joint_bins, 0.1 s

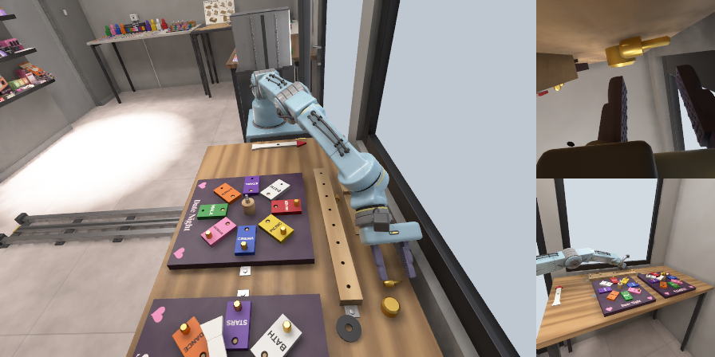R joints -11 76 24 31 -75 30 -135, 916 212 19, 84 4 -54, -4 100 0, 39. Torso joints 400. Base. Camera 1169 35 471, -78 -6 -62, 1 99 -10

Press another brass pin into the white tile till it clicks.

128 128 128 128 128 128 128 140 128 128 128 128
